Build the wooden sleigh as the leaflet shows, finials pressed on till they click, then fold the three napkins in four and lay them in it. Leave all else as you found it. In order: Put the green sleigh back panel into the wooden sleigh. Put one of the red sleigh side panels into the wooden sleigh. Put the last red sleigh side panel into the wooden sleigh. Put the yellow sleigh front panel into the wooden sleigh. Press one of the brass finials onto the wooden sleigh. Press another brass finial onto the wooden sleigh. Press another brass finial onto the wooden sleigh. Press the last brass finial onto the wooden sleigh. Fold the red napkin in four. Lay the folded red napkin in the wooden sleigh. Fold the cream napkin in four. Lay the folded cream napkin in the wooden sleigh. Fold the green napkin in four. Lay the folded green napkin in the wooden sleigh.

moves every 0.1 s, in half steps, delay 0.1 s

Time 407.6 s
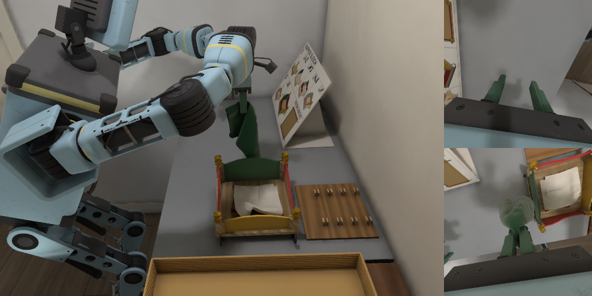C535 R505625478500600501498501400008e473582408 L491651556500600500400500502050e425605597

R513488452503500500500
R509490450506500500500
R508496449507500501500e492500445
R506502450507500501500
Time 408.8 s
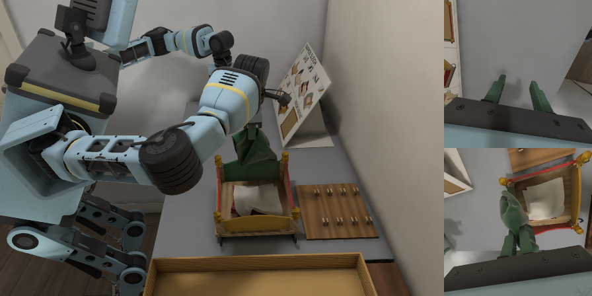C535 R509631450501597524498524403008e466593373 L491651556500600500400500502050e425605596

R500508494
R500502497
hold
R500500500
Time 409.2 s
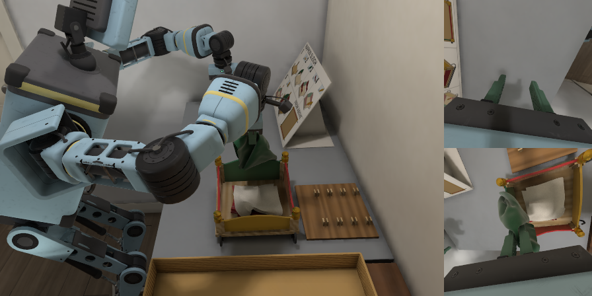C535 R509632449501597525498525403008e466594372 L490651556500600500400500502050e425605596

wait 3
R500500494503500500500
R500500489
R500500483506500500500
R501502479506500500500
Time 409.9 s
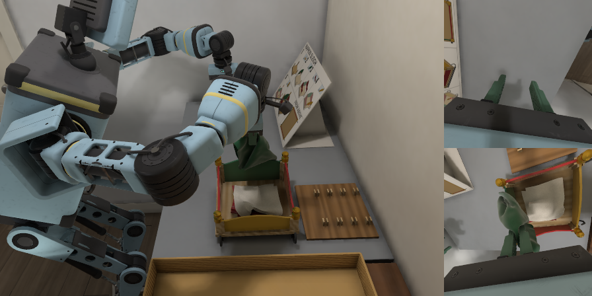C535 R509632447501596527498527404008e465594369 L491651556500600500400500502050e425605596

R500504475507500501500
R500506475507500501500
R501510476506500500500
R501512479506500500500
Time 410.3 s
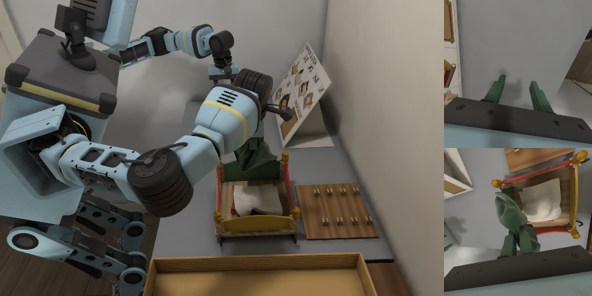C535 R509633442500595532498532405008e462597364 L490651556500600500400500502050e425605596

R500510483
R500508489503500500500
hold
hold
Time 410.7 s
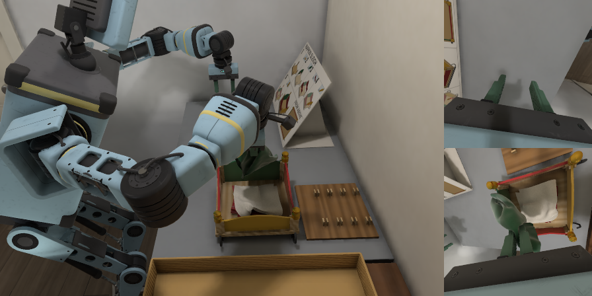C535 R509635439501594534498534406008e460598362 L490651556500600500400500502050e425605596

R500500500
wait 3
R500500494
R500500489
R498498482e490494487 Le499500501
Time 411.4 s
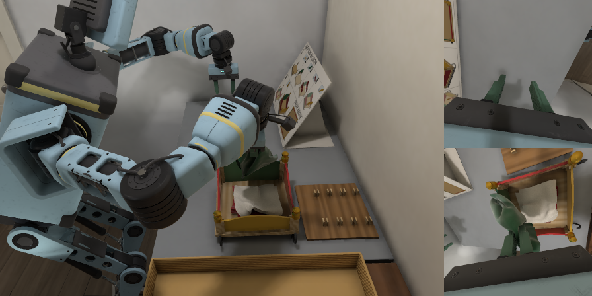C535 R509635438501594534498534406008e459599361 L491651556500600500400500502050e425605596

R500498477
R500498475
R500498475
R500498480
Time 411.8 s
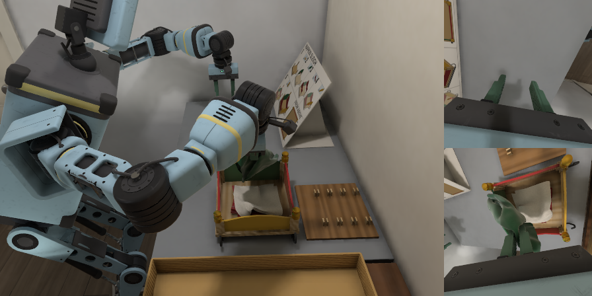C535 R509635433501594535498535406008e457598358 L491651556500600500400500502050e425605597

R500498486500498500500
hold
hold
hold
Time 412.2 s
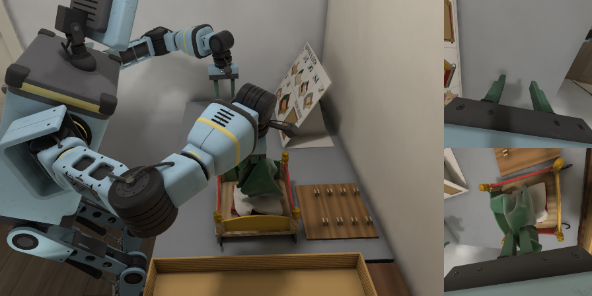C535 R509635431500594535499535406008e456598357 L491651556500600500400500502050e425605597

hold
hold
hold
hold
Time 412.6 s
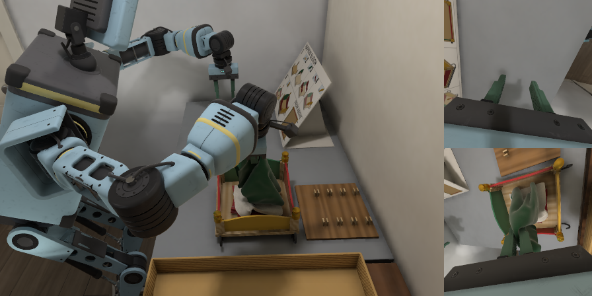C535 R509635431500594535499535406008e456598357 L491651556500600500400500502050e425605597

hold
hold
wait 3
R500504503
R500508506501500499500
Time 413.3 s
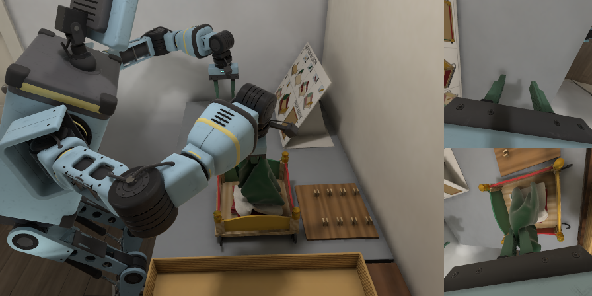C535 R509635431500594535499535406008e456598357 L491651556500600500400500502050e425605597

R500512508503502500500
R500516511503502500500
R500518517504500499500
R500516520506500500500
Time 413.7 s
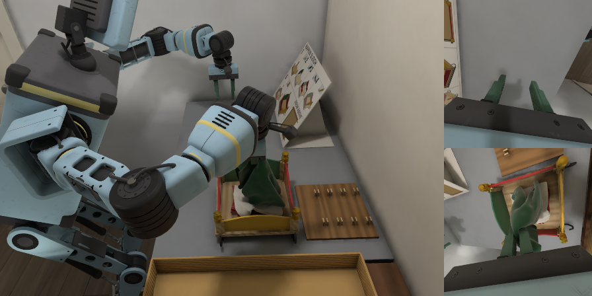C535 R509638433501593536498536407008e457600357 L490651556500600500400500502050e425605597

R500512523506500500500
R500510525506500500500
R500506525506500500500
R500504525506500500500
